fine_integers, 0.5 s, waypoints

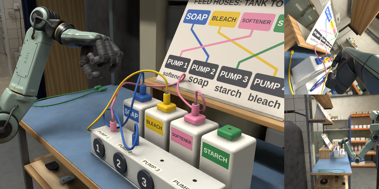R 539 283 219, 45 -29 -84, 89 7 46, 10, tips 22 36 129, 24 77 130, 8 53 90, -14 48 79. Base. Camera 904 -453 443, -31 89 -32, 94 33 0
53934,28254,21923,18279,18217,1628,1001,2247,3552,12891,2385,7670,13021,795,5256,8971,-1353,4849,7944,0,0,0

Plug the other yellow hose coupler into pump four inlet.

48264,31618,13011,15927,15574,-2943,1032,2247,3472,12827,2380,7685,13027,795,5238,9008,-1351,4849,7955,-1,-1,0
